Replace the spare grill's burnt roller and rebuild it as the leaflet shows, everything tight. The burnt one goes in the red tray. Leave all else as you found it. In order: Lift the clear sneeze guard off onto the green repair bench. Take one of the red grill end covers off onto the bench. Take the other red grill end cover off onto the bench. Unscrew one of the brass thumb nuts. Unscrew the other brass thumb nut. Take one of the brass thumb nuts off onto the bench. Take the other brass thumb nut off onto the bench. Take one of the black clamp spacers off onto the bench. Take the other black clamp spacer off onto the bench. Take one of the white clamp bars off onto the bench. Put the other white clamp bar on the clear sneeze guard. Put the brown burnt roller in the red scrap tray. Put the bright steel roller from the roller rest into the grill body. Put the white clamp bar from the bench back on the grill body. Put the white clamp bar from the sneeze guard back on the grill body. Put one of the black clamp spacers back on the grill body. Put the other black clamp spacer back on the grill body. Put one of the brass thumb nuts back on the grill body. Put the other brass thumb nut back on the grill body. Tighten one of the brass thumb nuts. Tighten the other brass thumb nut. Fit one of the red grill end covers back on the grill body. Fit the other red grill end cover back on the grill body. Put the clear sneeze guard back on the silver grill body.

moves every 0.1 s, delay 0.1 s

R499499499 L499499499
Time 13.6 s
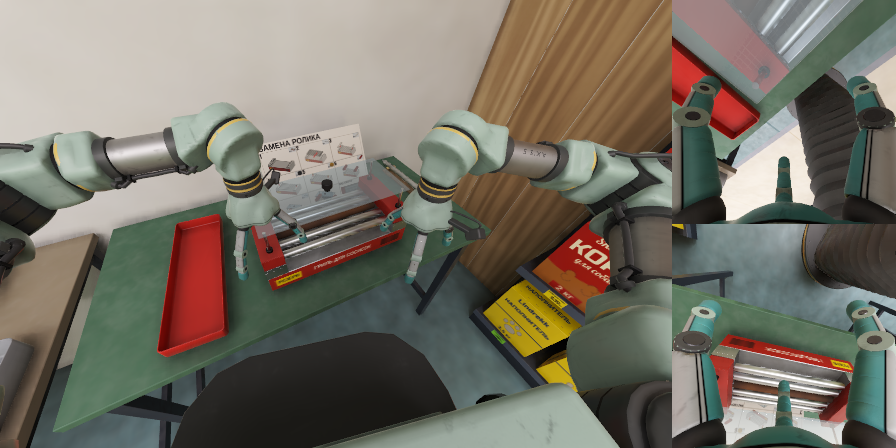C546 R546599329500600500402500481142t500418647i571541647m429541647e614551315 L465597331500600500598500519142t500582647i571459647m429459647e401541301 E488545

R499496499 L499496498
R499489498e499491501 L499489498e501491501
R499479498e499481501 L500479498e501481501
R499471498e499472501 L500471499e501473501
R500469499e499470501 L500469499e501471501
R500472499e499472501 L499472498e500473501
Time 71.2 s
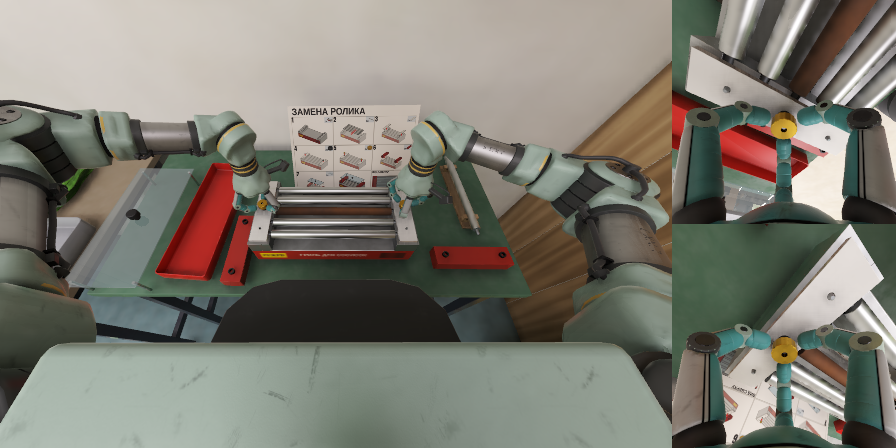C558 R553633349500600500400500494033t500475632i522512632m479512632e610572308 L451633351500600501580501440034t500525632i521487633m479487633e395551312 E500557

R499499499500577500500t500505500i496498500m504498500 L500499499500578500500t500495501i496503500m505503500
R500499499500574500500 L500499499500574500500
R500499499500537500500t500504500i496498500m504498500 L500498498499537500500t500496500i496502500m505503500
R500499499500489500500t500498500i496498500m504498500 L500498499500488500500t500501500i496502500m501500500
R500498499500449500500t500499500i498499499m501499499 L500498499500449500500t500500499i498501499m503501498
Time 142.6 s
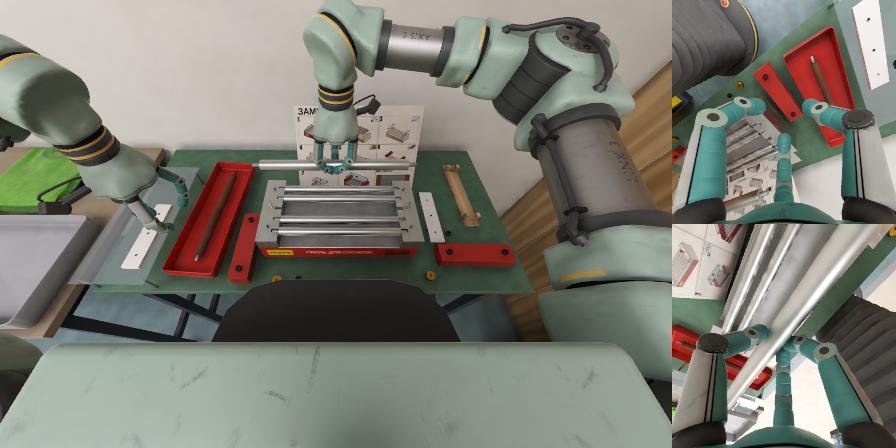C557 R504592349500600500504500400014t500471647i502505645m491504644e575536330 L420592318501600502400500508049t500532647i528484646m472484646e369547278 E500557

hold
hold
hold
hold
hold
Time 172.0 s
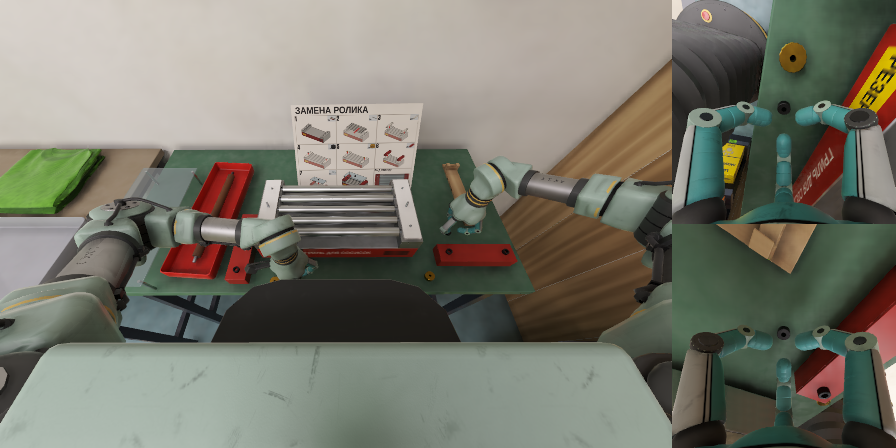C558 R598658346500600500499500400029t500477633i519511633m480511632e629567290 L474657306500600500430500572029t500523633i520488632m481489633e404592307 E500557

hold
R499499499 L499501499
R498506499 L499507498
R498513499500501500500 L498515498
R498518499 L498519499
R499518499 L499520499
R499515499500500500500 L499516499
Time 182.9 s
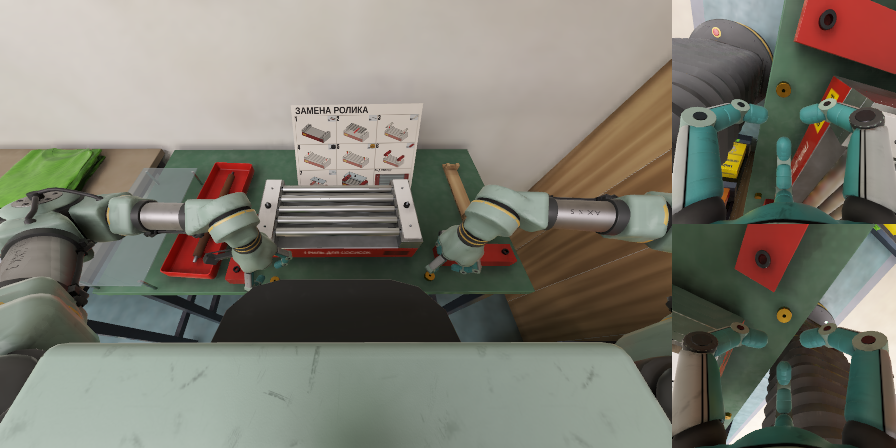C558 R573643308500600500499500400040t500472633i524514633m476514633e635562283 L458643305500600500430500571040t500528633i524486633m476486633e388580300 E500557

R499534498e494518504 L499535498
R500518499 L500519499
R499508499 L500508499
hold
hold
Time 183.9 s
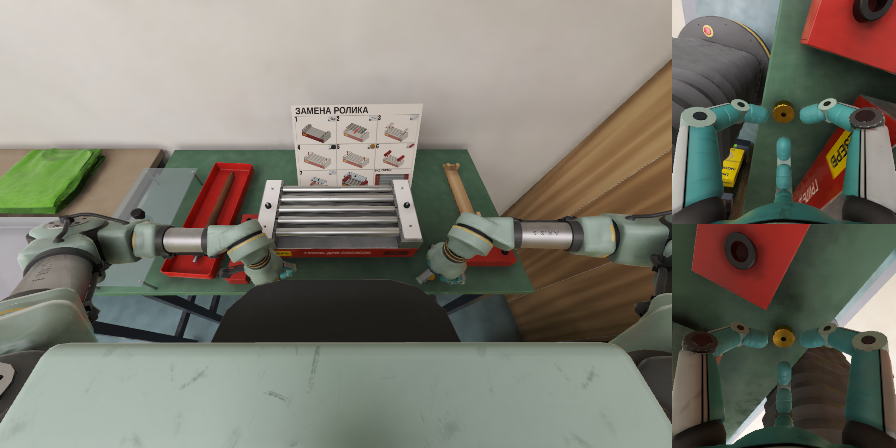C558 R573660308500600500499500400040t500472633i524514633m476514633e633571284 L458660305500600500430500571040t500528633i524486633m476486633e389589296 E500557

R500515500 L500515499
R500510500 L500511499
R500506499
R500502499 L499502499
hold
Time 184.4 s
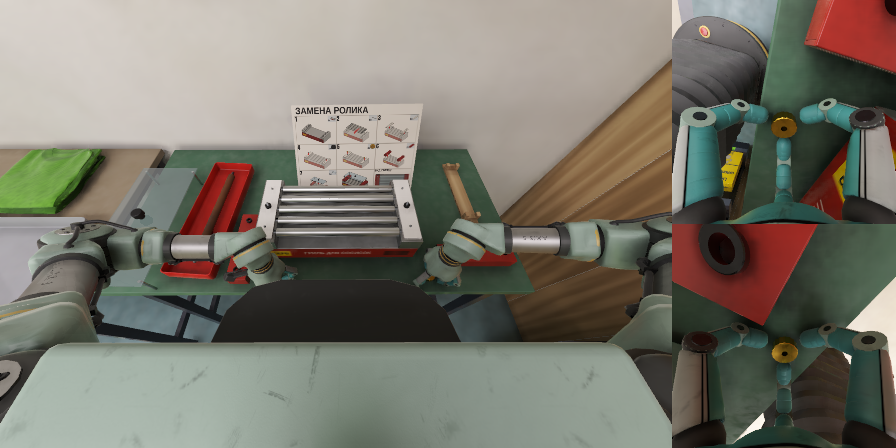C558 R574666308500600500499500400040t500472633i524514633m476514633e631575284 L458666305500600500430499571040t500528633i524486633m476486633e390593294 E500557

Rt500505500i496498500m504498500 Lt500495500i496502500m504502500
Rt500506500i495498500 Lt500494500i495502500m505503500
Ri495498500m504497500 Li495502500
Rt500503500i495497500m504497500 L500499499t500497500i495503500m505503500
Rt500502500i496497500m504497500 Lt500498500i496503500m505503500
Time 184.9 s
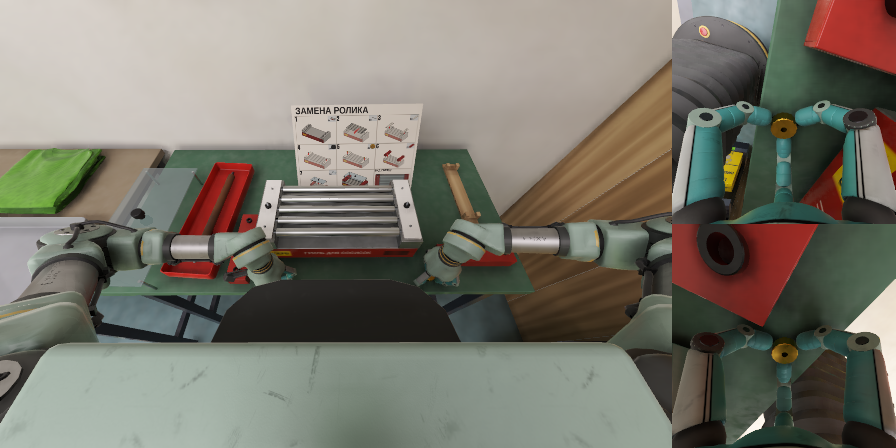C558 R574666308500600500499500400030t500478633i520512633m479512633e631575284 L458666305500600501430499571029t500522633i519488633m480489633e390593294 E500557

Rt500502500i496497500m505498500 Lt500497500i496503500m505503500
Rt500503500i499500500m501500500 Lt500497500i499500500m500500499
Rt500504500 Lt500500499i497501498m503502498
Rt500500499i497499498m503499498 Lt500497497i492504495m508504495
Rt500503497i492495495m509495495 Lt500494495i488507492m513507492
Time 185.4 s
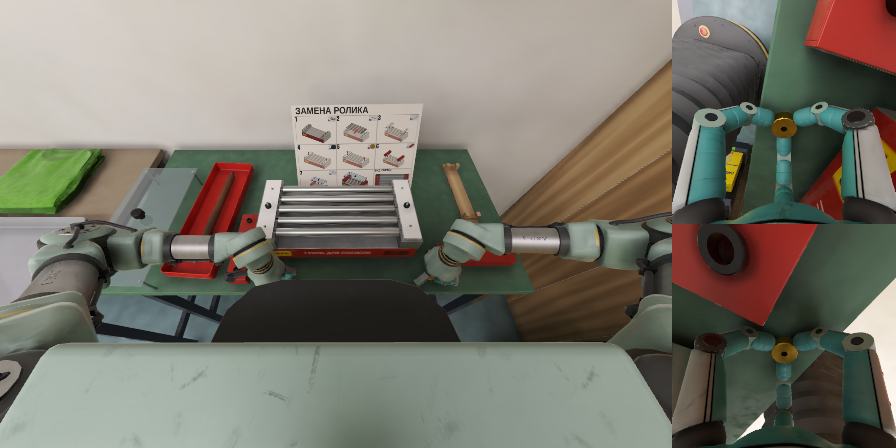C558 R574666308500600500499500400024t500481633i518510633m481511633e631575284 L458666305500600501430499571024t500521633i517490633m482490633e390593294 E500557

Rt500506495i488493492m513493492 Lt500492495i488507492m513507492
Rt500507495i487493492m513493492
Rt500507496
hold
hold
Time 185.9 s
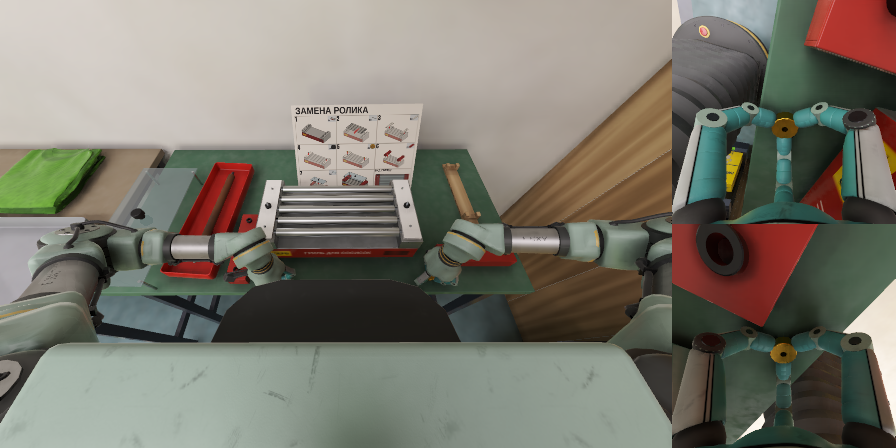C558 R574666308500600500499500400022t500481632i516508632m483509632e631575284 L458666305500600501430499571022t500520632i516491632m484491632e390593294 E500557

R499492499 L500494499
R500483499 L500489499
R500468499 L499482500
R500454499 L499477499
R499440499 L500467499e497480511
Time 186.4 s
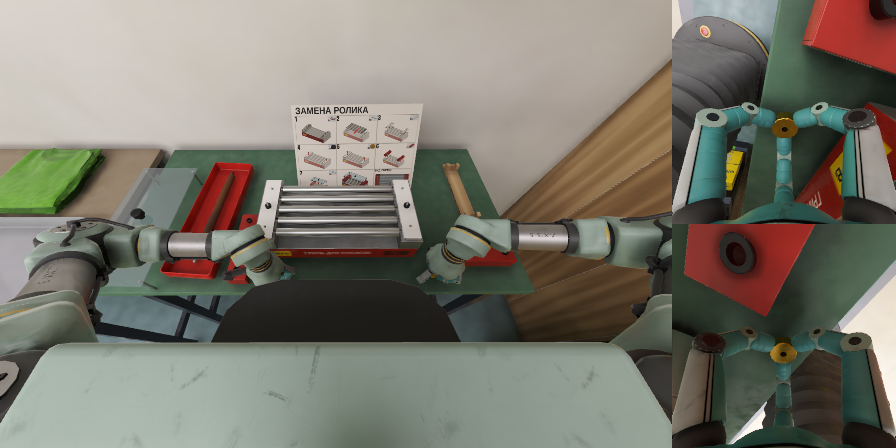C558 R574660308500600500499500400022t500481632i516508632m483509632e632573284 L458663305500600501430499571022t500520632i516491632m484491632e390592295 E500557

R499431499 L500458499
R499426500500498500500e508461497 L500450499
R498426501500494500500e507460498 L499447499
R496432507499482500500 L499445499
R494442512499469500500 L499445500499499500500
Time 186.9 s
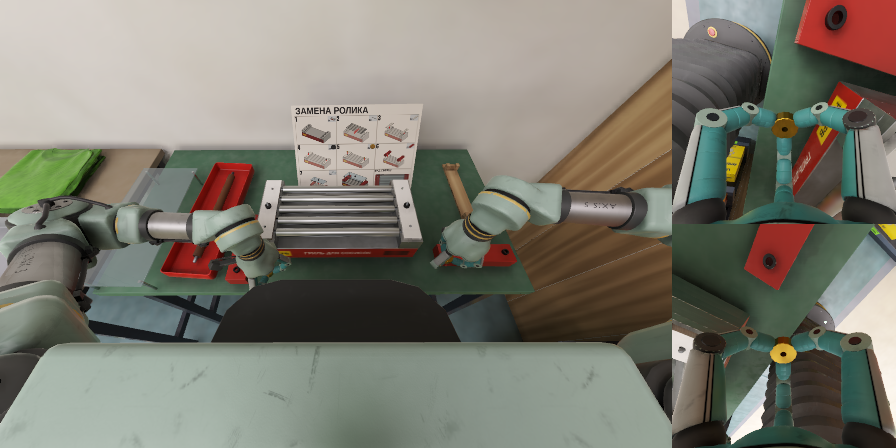C558 R573631309500600501503501400021t500481632i516508632m483509632e636558281 L458644305500600501430499571022t500520632i516491632m484491632e388582299 E500557

R491460519499455500500 L499445503499495500500
R489477524500447500500 L499447509499489500500
R488491526500441500500 L498454517500480500500
R488496527500439500500 L497463526500471500500
R488498527500438500500e480485525 L496476533500464500500
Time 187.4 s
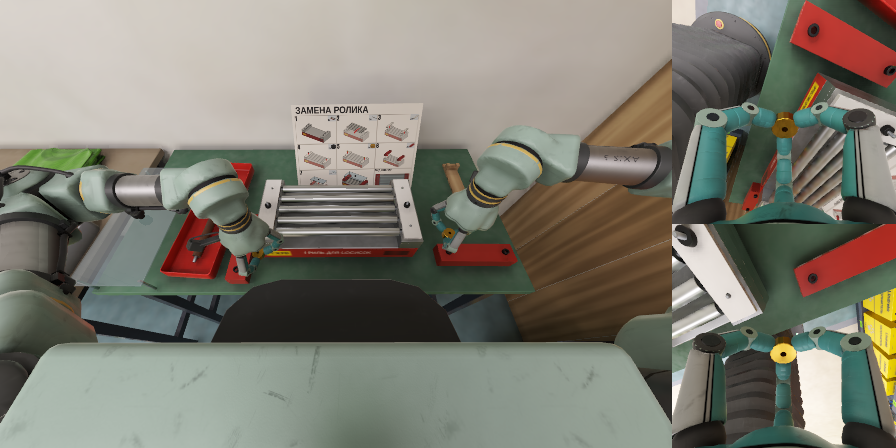C558 R570618318499600500566500425021t500481632i516508632m483509632e633547287 L458623309500600501420500560022t500520632i516491632m484491632e388570304 E500557

R488498527501439500500 L496486537500459500500
R488499527501439500500 L495494538500457500500
R488499527500439500500 L495497539500456500500
R488498527500438500500 L495498539500456500500
R488498527500438500500 L496499540500456500500
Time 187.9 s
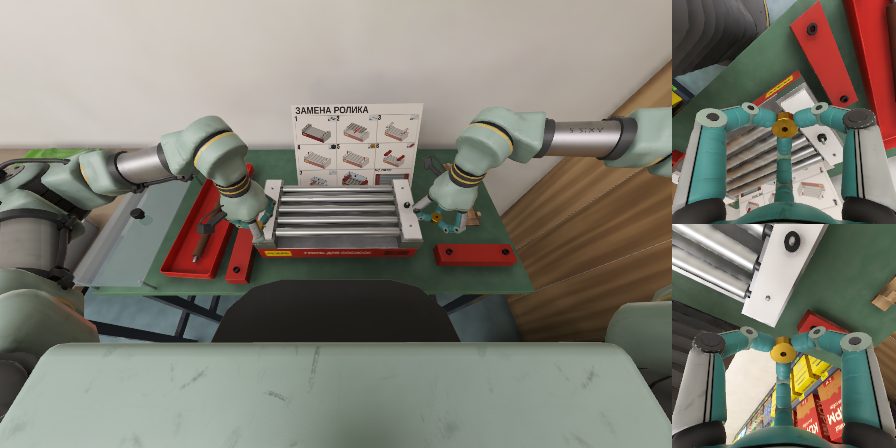C558 R565619330500600499600500504021t500481632i516508632m483509632e626542296 L456618325500600500400500504022t500520632i516491632m484491632e389569305 E500557

R488498526501438500500 L496499540500456500500
R488498527501438500500 L496499539501456500500
R488499526501438500500 L495498539501456501500
R488499526500439500500 L495499538501457501500
R488498527500439500500 L496504535500461500500
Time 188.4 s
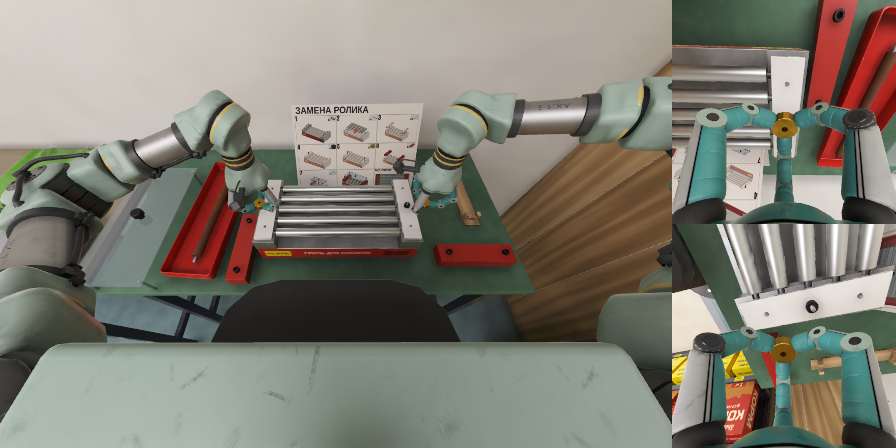C558 R560619341500600500559500580021t500481632i516508632m483509632e617537304 L454618342500600499418499443022t500520632i516491632m484491632e394571308 E500557

R489500526500441500500 L497510529501468500500
R491509521500451500500 L498518518501478500500
R493520514500464500500 L499522509501488500500
R496526507501480500500 L499521503
R499525502501491500500 L500517500
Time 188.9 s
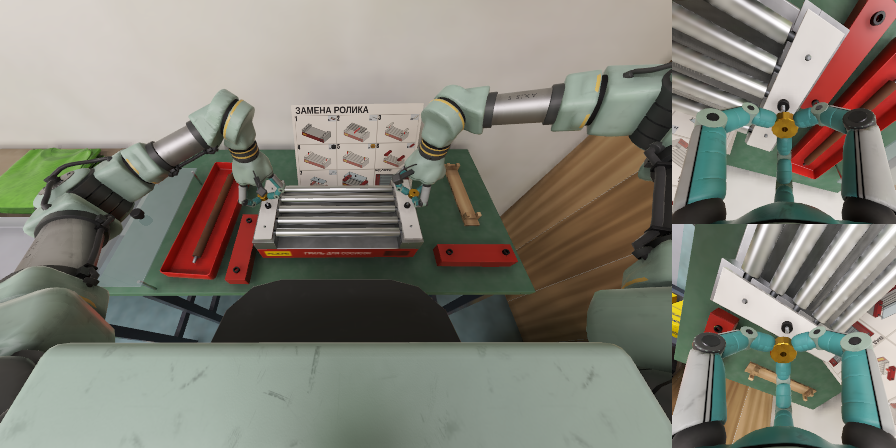C558 R556623351501600499492501600021t500481632i516508632m483509632e609536311 L453625351500600499444499417022t500520632i516491632m484491632e398576309 E500557

R500517499 L500510499
hold
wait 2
L500499498
hold
hold
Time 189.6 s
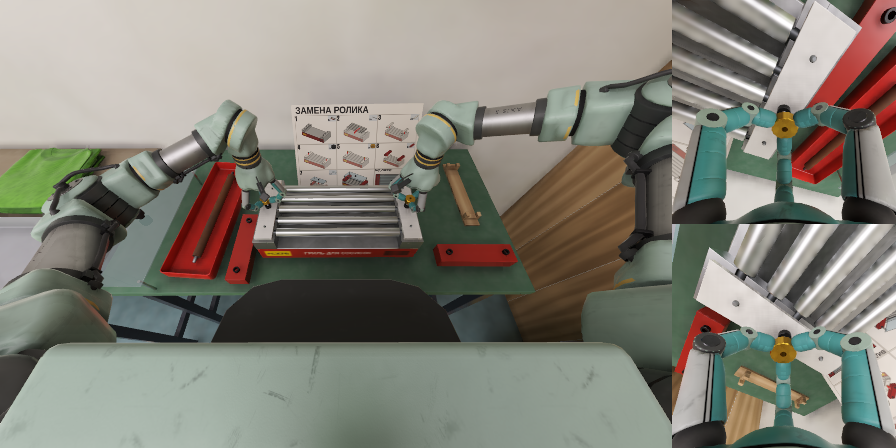C558 R556629351501600500488500599021t500481632i516508632m483509632e608541312 L453628352500600500445500417022t500520632i516491632m484491632e399579309 E500557

hold
R500500499 L500500499
R501502499 L501502499
R501504499500499501500 L501504499
R501505499 L501505499
R500505499 L501505499
R500505499500500500500 L500505499
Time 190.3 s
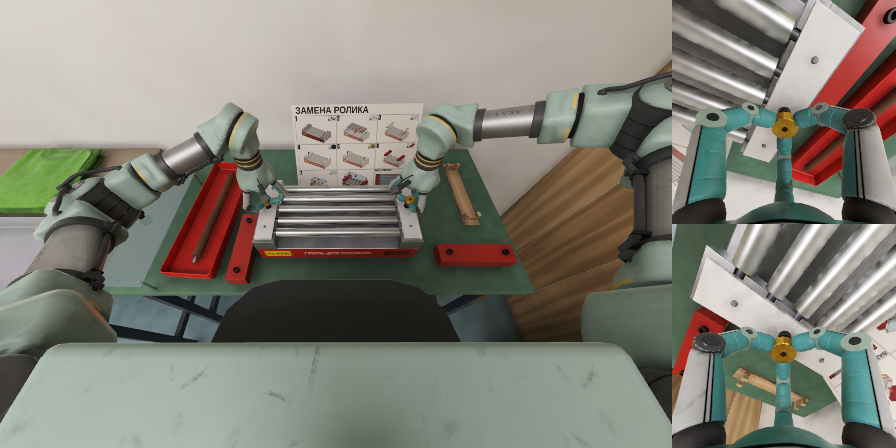C558 R556630351500600500487500599021t500481632i516508632m483509632e608542312 L454630352500600500445500417022t500520632i516491632m484491632e399580308 E500557

R500498498 L500497499
hold
hold
hold
hold
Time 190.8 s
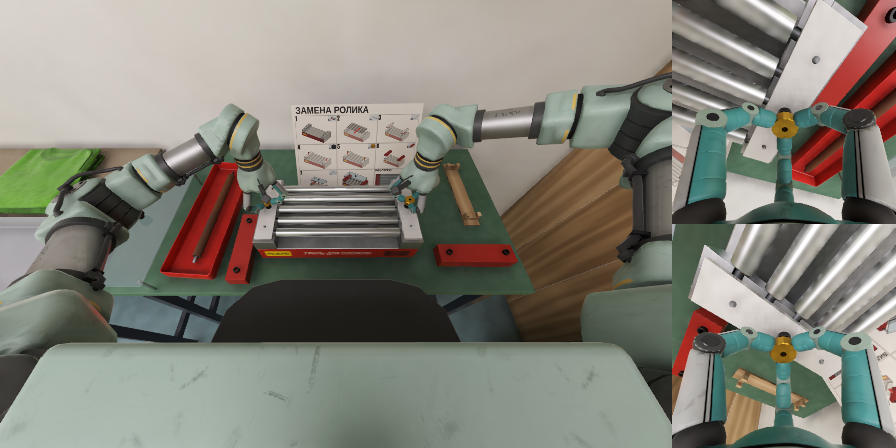C558 R556630351500600500487500599021t500481632i516508632m483509632e608542312 L454630352500600500445500417022t500520632i516491632m484491632e399581308 E500557

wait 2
R499499499
R498500499
R498501498
R500501498
hold
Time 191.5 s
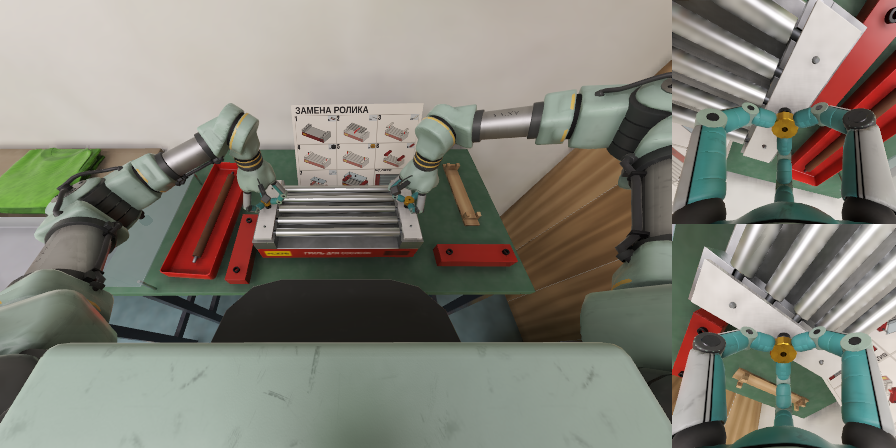C558 R556630351500600500487500599021t500481632i516509632m483509632e607542312 L454630352500600500445500417022t500520632i516491632m484491632e399580308 E500557

R502500498
R502500498
R502501499
R501501500
R500500500
hold
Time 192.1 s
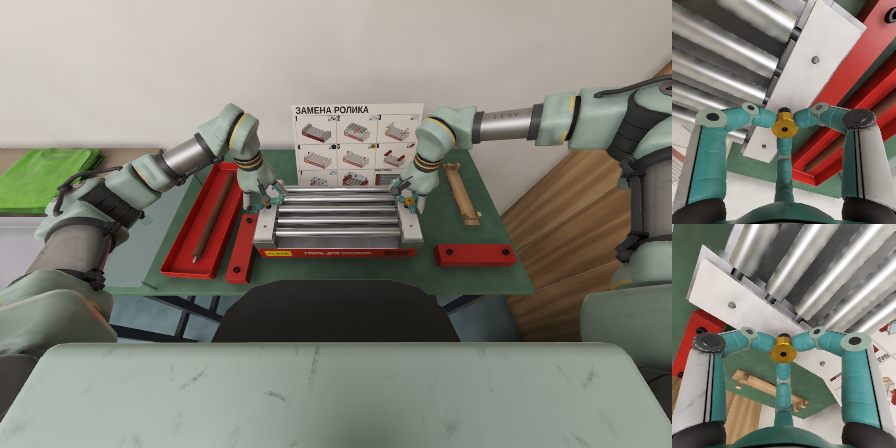C558 R556631351500600500487500599021t500481632i516509632m483509632e608542312 L454630352500600500444500417022t500520632i516491632m484491632e399580308 E500557

R499499499
hold
R499500498
hold
R500500498
hold
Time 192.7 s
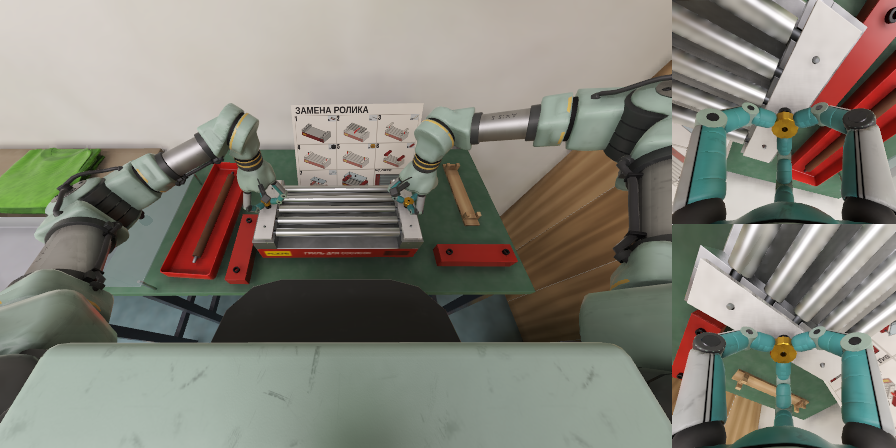C558 R556632351500600500487500599021t500481632i516509632m483509632e607543312 L454630352500600500445500417022t500520632i516491632m484491632e399580308 E500557

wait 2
L500499498
L500501498
L500503498
L500504498
L500504498t500494497i489507492m511507492
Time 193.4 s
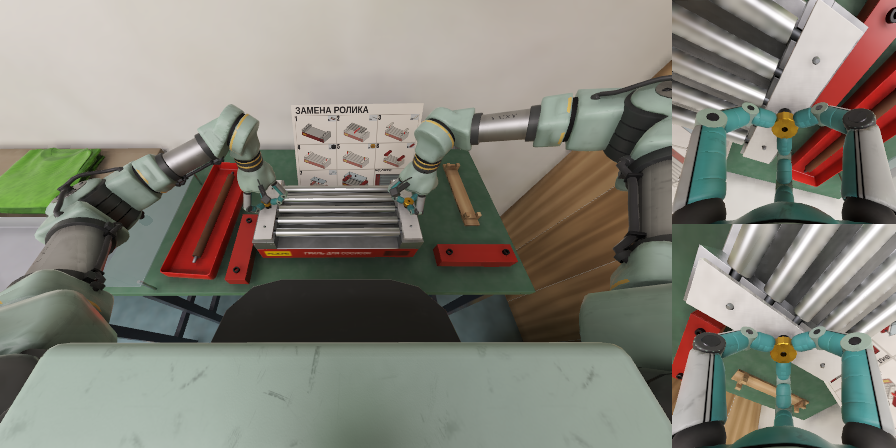C558 R556632351500600500487500599022t500481632i516509632m483509632e607543312 L454631352500600500445500417022t500520632i516491632m484491632e399581308 E500557

hold
hold
hold
R501498498500525500500 L500499498500525500500
R501498498500550500500 L500499498500550500500
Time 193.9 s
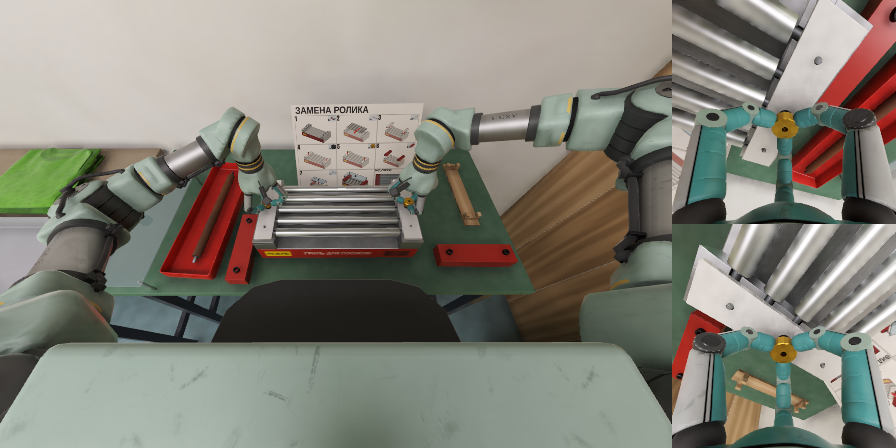C558 R556632351500600500487500599022t500481632i516509632m483509632e607543312 L454632352500600500444500417022t500520632i516491632m484492632e399582308 E500557

R501499498500570500500 L500499498500569500500
R500499498500576500500 L499499498500575500500
R500499498500578500500 L499499498500577499500
R500499498500578500500 L499499498500577499500
R500499498500578500500 L499499499500577500500
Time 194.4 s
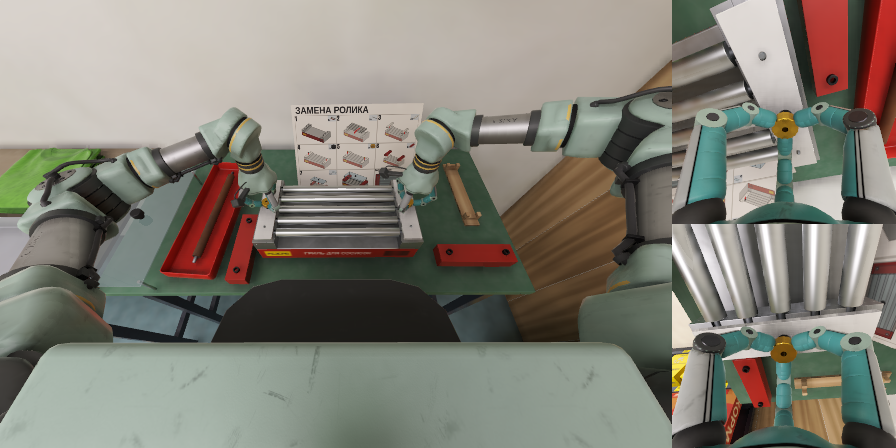C558 R556632351500600500568500573022t500481632i516508632m484509632e609547312 L454632352500600500401500490022t500520632i516491632m484492632e397574309 E500557

R500499498500578500500 L499499499500578500500
R500499498500578500500 L499499499500578500500
R500499498500578500500 L499499499500578500500
R500499498500578500500 L500499499500577499500
R500499499500578500500 L500499500500577499500
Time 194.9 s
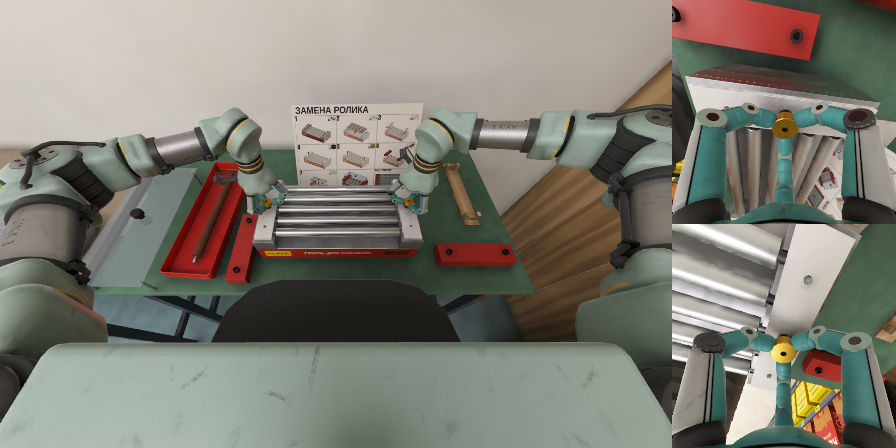C558 R556632351500600500595500469022t500481632i517508632m484509632e611552311 L454632352500600500448500585022t500520632i516491632m484492632e396566311 E500557

R500499499500577500500 L500499500500577500500
R500499499500577500500 L500499500500578500500
R500499499500578500500 L501499500500578500500
R500498499500578500500 L501499500500578500500
R500498499500578500500i487496492m511494493 L501499499500578500500
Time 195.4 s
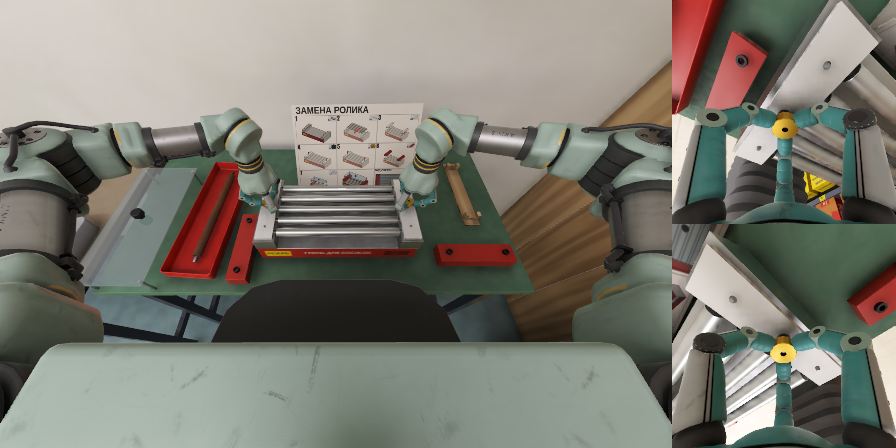C558 R556632351500600500514500401022t500481632i517508632m484509632e612559310 L454632352500600499554501584022t500520632i516491632m484492632e397558313 E500557

R500499499500577500500 L501499499500578500500
R500499499500577500500 L501499499500578500500i490507493m512505493
R500499499500578500500 L501499499500577499500
R500498499500578500500 L502499499500577499500
R500498499500578500500 L502499498500578500500
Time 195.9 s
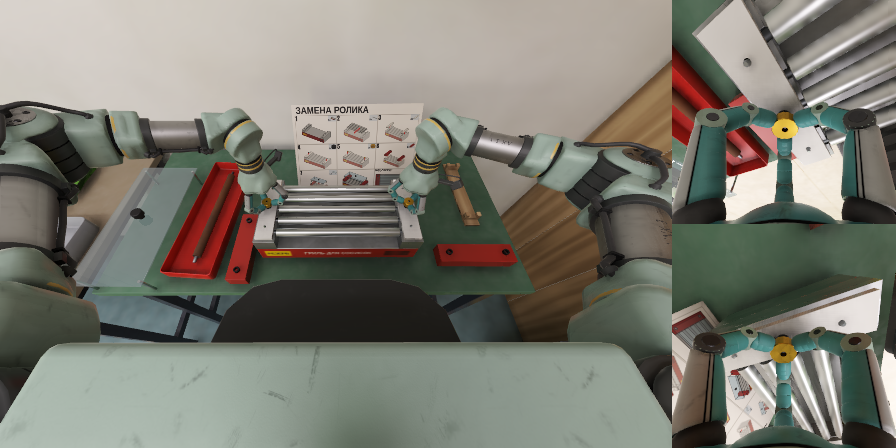C558 R556632351500600500417500445021t500481632i516509632m483509632e612566308 L453632352499600500599501487022t500520632i516492632m484492632e398552314 E500557

R500499499500578500500 L502499498500578500500
R500499499500578500500t500505497i491496494m509496494 L501499498500578500500t500495498i492505495m509504495
R501499499500578500500t500502499i497498498m503498498 L501499498500578500500t500498499i497502498m503502498
R501499499500573500500t500499500i501500500m499500500 L501499498500574500500t500501500i501500500m499500500
R501499499500553500500t500498500i501501500m498501500 L501499498500553500500t500502500i502499500m498499500
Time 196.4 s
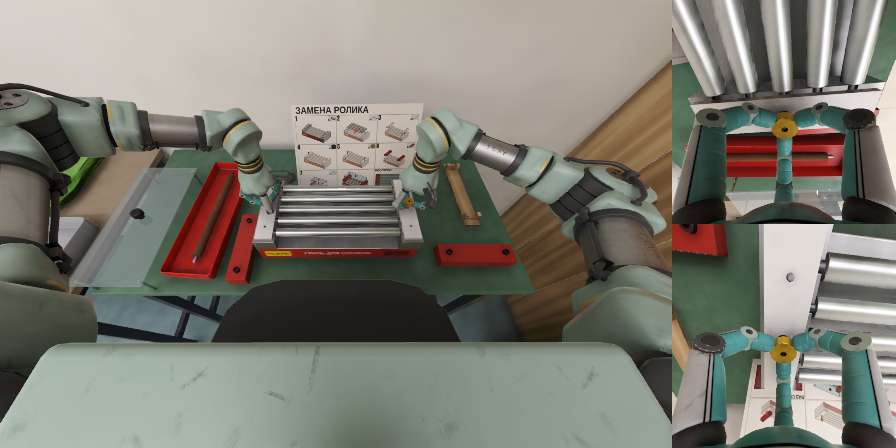C558 R556632351500600500414500552022t500480632i517509632m483509632e611575306 L454632352500600500531500405022t500520632i516491632m484491632e400546315 E500557

Rt500496500i502502500m497501500 Lt500504500i503499500m498498500
R500499499t500496500i502503500m497501500 Lt500504500i503499500m498498500
Rm497501500 L500499499t500502500
Rt500499500
Ri502501500m499501500 Li501499500m498499500
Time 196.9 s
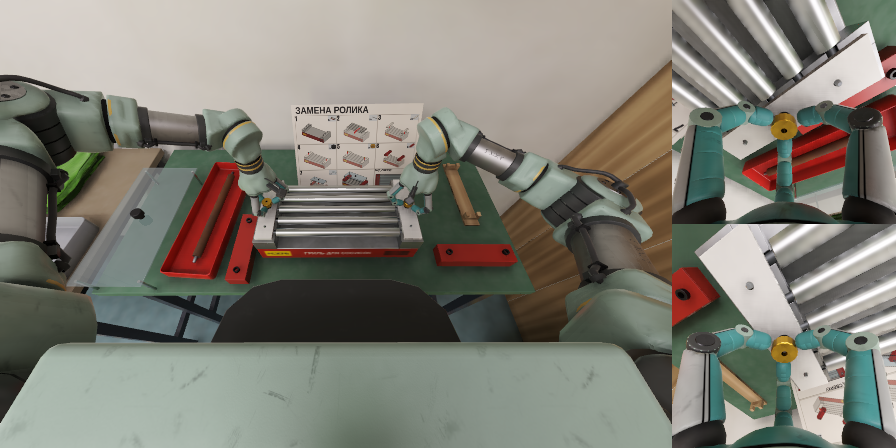C558 R556632351500600500447500585031t500476632i520512633m479511633e610578306 L454632352500600500486500401031t500525632i520489632m480489633e400544315 E500557

R500499498500487500500 L500499499500487500500i501499500
R500498498500463500500 L500499498500463500500t500501501m499499500
R500498498500441500500t500499501m500501500 L500499498500441500500i501499500
R500498499500428500500 L500499498500428500500m500499500
R500499499500424500500 L499499499500424500500
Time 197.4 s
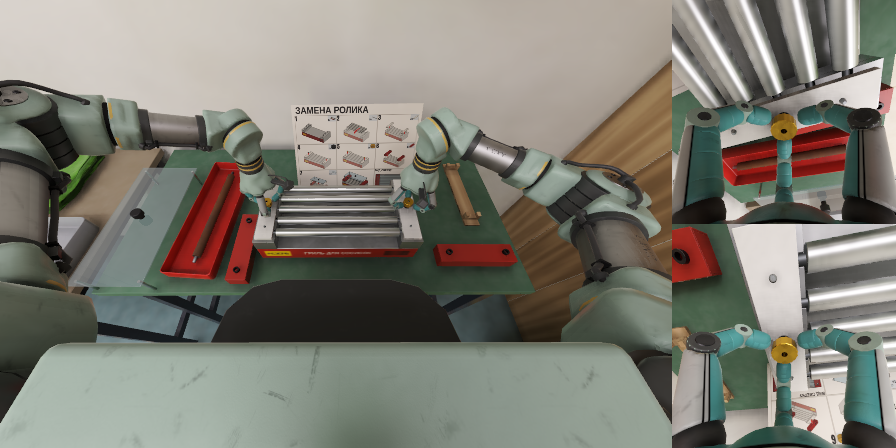C558 R556632351500600500416500554033t500475632i522512633m479512633e611575306 L454632352500600500529500404033t500525633i521488632m479488633e400546315 E500557

R500499499500423500500 L499499499500423500500
R500499499501423500500 L499498499500423501500
R500498499501423500500 L500498499500422501500
R500498499500422500500 L500499499500422500500
R500498498500422500500 L500499498501422500500
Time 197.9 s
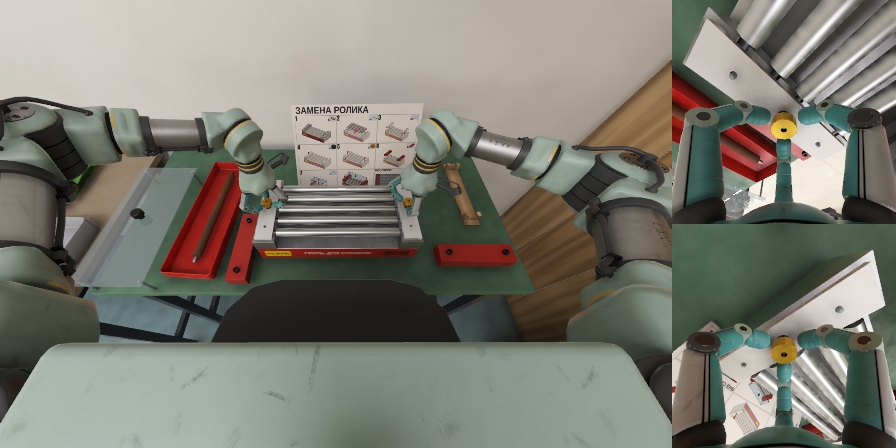C558 R556632351500600500414500448034t500475633i522512633m479513633e612567308 L454632352500600499599500484034t500525633i522488632m479487633e398551314 E500557

R500499499500422500500 L500499498501423500500
R500499499500423500500 L500499499500423500500
R500499499500423500500 L500499499500422500500
R500499499500423500500 L500499499500422500500
R500498499500422500500 L500499499500422500500
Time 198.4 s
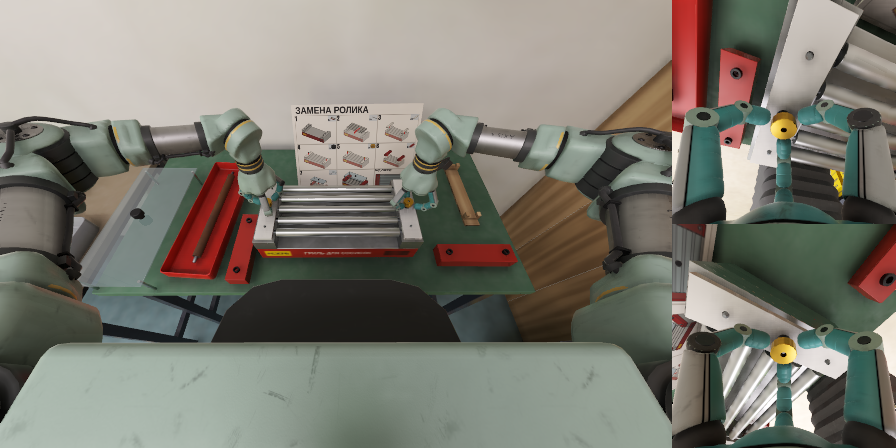C558 R556632351500600500510500400034t500475633i522512633m479513633e612560309 L454632352500600500557500582034t500525633i522488632m479487633e397557313 E500557

R500498499500422500500 L500499498500423500500
R500498498500422500500 L500499498500423500500
R500499498500423500500 L500499498500423500500
R501499499500423500500 L500499499500422500500
R501499499500423500500 L500499499500422500500
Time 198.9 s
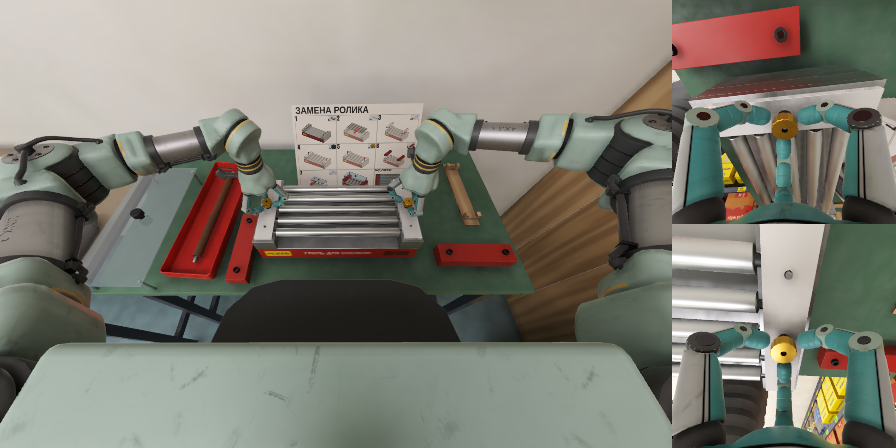C558 R556632351500600500594500466034t500475633i522512633m479513633e611553311 L454632351501600500451500587034t500525633i522488632m479487633e396565311 E500557

R500499499500422500500 L500499499500422500500e504523497
R500498499500422500500 L500499499500423500500
R500499498500422500500 L500499498500423500500
R500498498500423500500 L500499498500423500500
R500499499500423500500t500506500i495498500m504497500 L500499498500423500500t500494500i496502500m504503500
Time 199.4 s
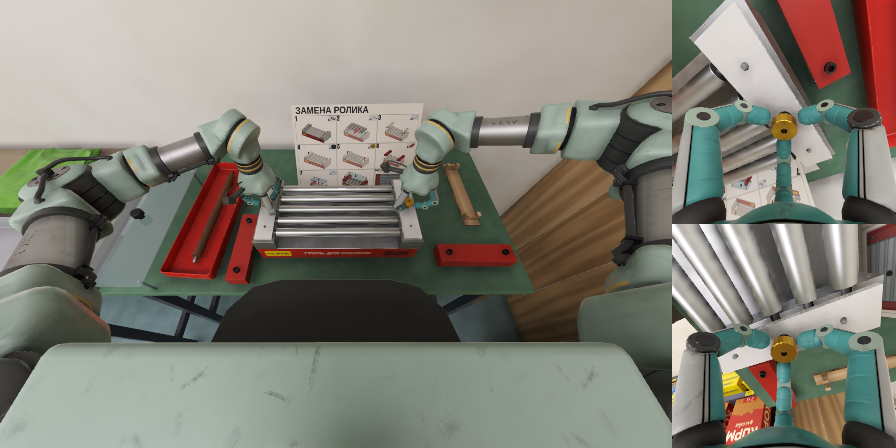C558 R556632351500600500571500570034t500475633i522512633m479513633e609547312 L454632352500600500400501493034t500525633i522488632m479487633e397573309 E500557

R500498499499423500500 L500499499500422500500
R500499499499449500500i495497500m504497500 L500499499500449500500i496502500m504503500
R500499499500497500500t500503500i500499500m505498500 L500499499500497500500t500497500i496502500m502501500
R500499498500541500500t500498499m502499500 L500499498500541500500t500502499i499500500
R501499498500566500500t500502498i495496497m504498497 L500498499500566500500t500498498i496502498m505503497
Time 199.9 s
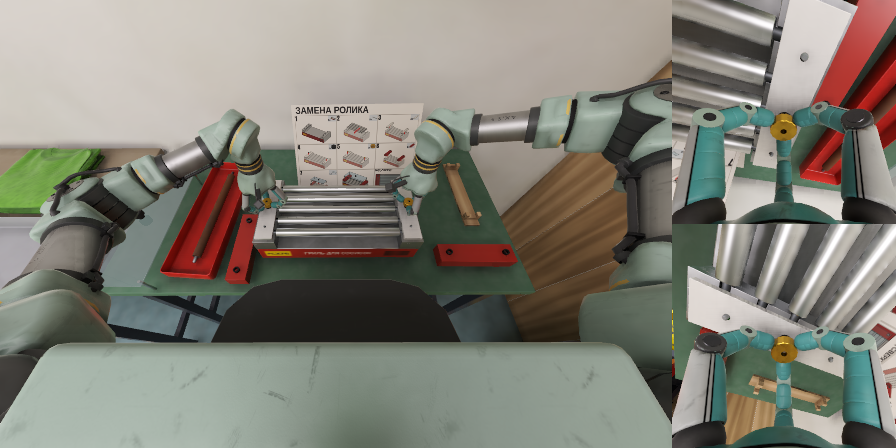C558 R556632351500600500514500599025t500480633i518511633m483510633e608544312 L454633351500600500425500433025t500520633i518490633m481489633e398580308 E500557

R500499499500575500500t500505496i489495494m508495494 L500498499500575500500t500495496i492505494m510505493
R500499499500577500500t500508495i486493491m511493491 L500498499500577500500t500492495i489507492m513507491
R500499498500578500500i488494492m510493493 L500498498500578500500t500493496
R500498498501578500500 L500498498500578500500i490506494m511505494
R500498498501578500500 L500497498500577500500
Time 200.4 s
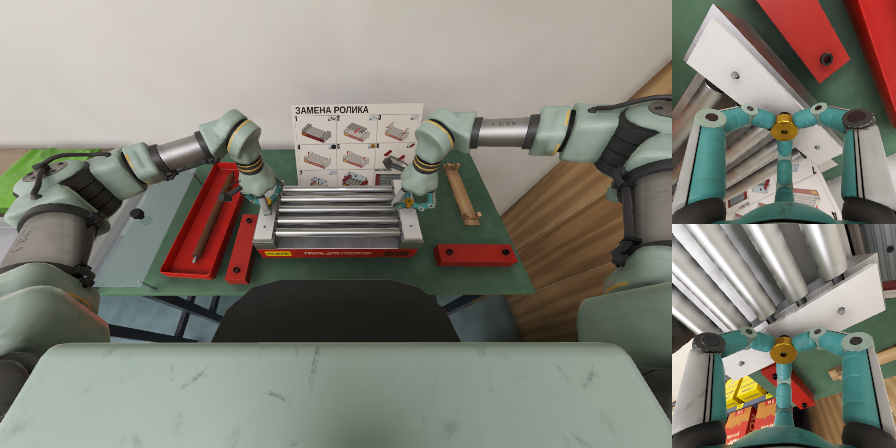C558 R556633351500600499594501535022t500480631i517509632m484509632e610549311 L454633351500600500406500534022t500519631i516491631m483491632e396572309 E500557

R500498498500577500500 L500497498500577500500
R500498499500577500500 L500498498500577500500m511505493
R501498499500578500500 L500498498500578500500
R501498499500578500500 L500498498500578499500
R501498499500578500500 L500498498500578499500
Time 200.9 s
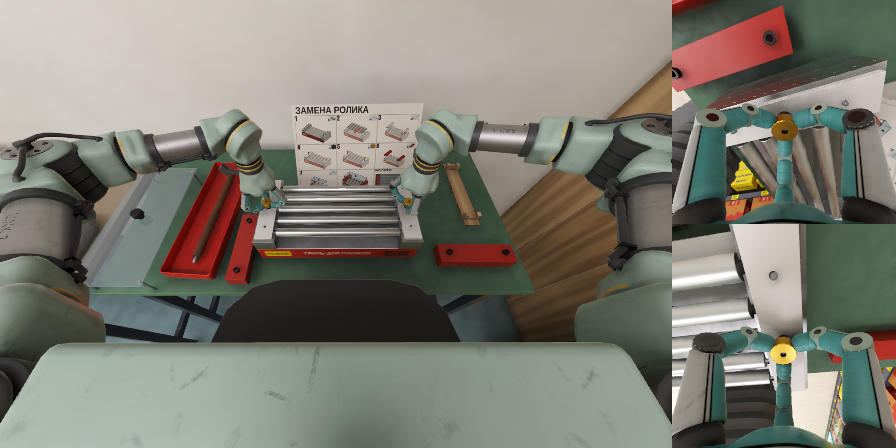C558 R556633351499600500572500431022t500480631i516509632m484509632e611555310 L454633351500600500490500599022t500519632i516491632m483492632e396563311 E500557

R501498499500578500500 L501498498500577500500
R501498499500578499500 L501498498500577500500
R501498499500578499500 L501498498500578500500
R501498499500577500500 L500498498500578500500
R501498499500577500500 L500498498500578500500
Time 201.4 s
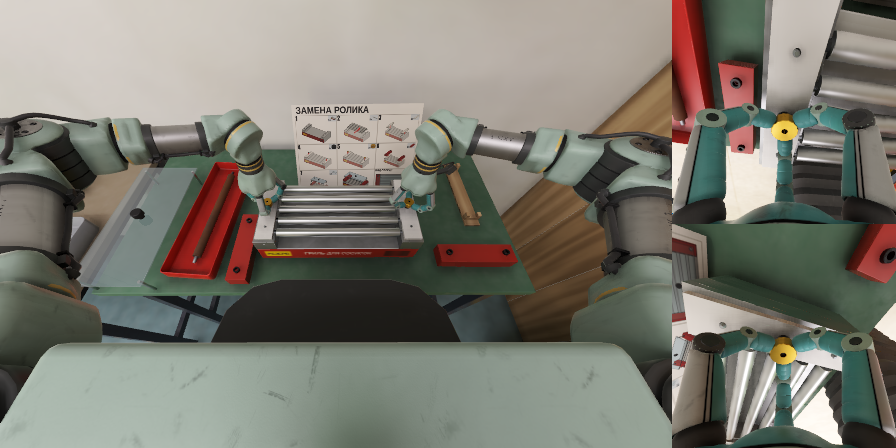C558 R556633351500600500469500405022t500480631i516509632m484509632e612561309 L454633351500600499585500552022t500520632i516491632m483492632e397556313 E500557

R501498499500578500500 L500498498500577500500
R501498499500578500500 L500498498500577500500
R501498499500578500500i490494494m511495493 L500498497500578500500
R502498498500578500500 L500498497500578500500
R502498498500578499500 L500498497500578500500
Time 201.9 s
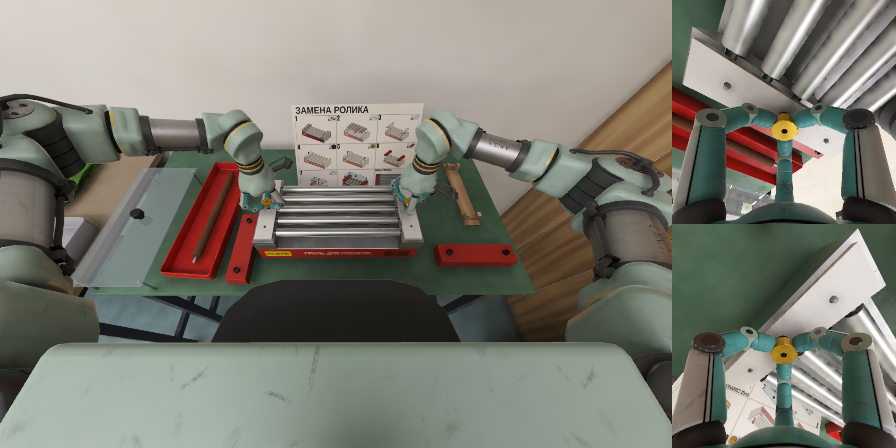C558 R556633351500600500401500487022t500481631i516509632m484510632e612569307 L454633351500600500584500445022t500519631i516491632m483491632e399550314 E500557

R501498498500578499500t500503498i494497497m506497497 L500498497500577500500t500497498i495503497m505503497
R501498498500578500500t500499500i499500500m500499500 L500498497500577500500t500501500i499500500m500501500
R501498498500564500500t500498500i500500499m498500500 L500498498500564500500t500502500i501500500m499500500
R501498498500540500500t500497500i501501499m497500500 L500498498500541500500t500503500i502499500m498499500
Rt500496500i502501499m497501499 Lt500504500i503499499m497498499
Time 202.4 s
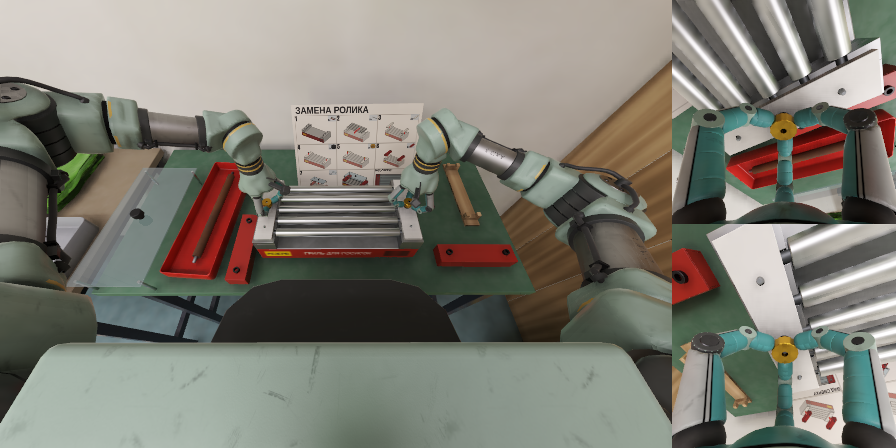C558 R556632351500600500439500580025t500479631i519510633m483511633e611577306 L454633351500600500495500400026t500521632i518489633m482491633e400544315 E500557

Ri501502499m497501499 Lt500503500
Ri501502499
Li502500500m499499500
R499499499500496500500 L500499499500496500500t500501501
R499499498500475500500 L500499499500475500500i501499501m499499501
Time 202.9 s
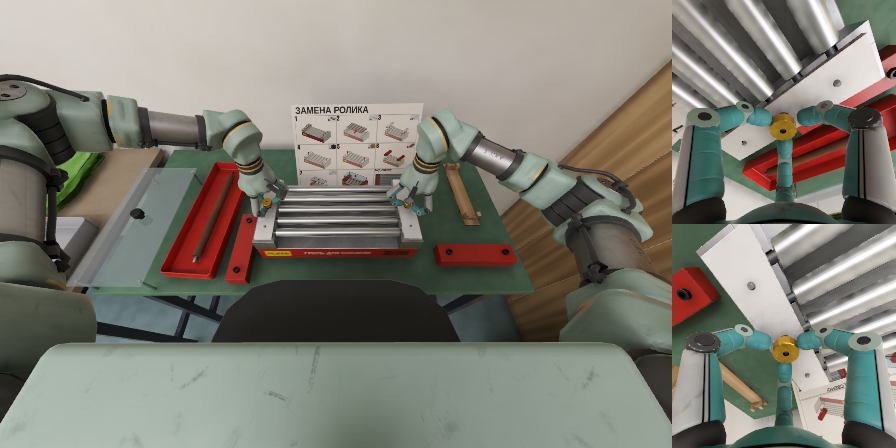C558 R557632351500600500447500585032t500476632i521512632m480512632e610578306 L454633352500600500485500401032t500524632i521488632m479489632e400544315 E500557

R499499498500451500500m499500501 L500499499500451500500
R500499499500433500500t500499501i501500501 L500499499500433500500
R500498499500426500500 L500498499500425500500m500499500
R501498499500424500500 L499498499500423500500
R501498499500423500500 L499499499500422500500
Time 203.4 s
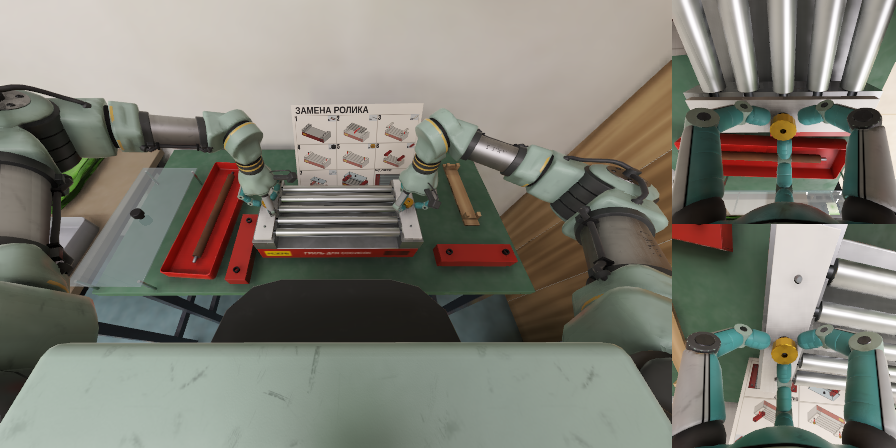C558 R556633351501600500403501524034t500475632i522512633m479512633e611573307 L454633352500600500558500419034t500525633i521487633m478488633e400547315 E500557

R500499499500422500500 L500499498500423500500
R500499499500422500500 L500499498500423500500
R500499499500422500500 L500499498500423501500
R500498499500423500500 L500499499500422501500
R500498498500423500500 L500499499500422500500
